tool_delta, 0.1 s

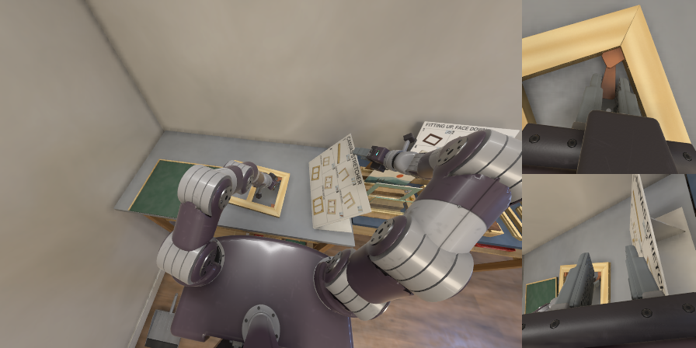R 400 533 457, -28 62 74, 86 50 -9, 40. L 80 861 522, 43 80 42, 70 0 -71, 19. Base. Camera 880, 0 83 56, 100 0 0

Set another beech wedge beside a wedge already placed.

R500500500 L504499503500500500481 B500500500
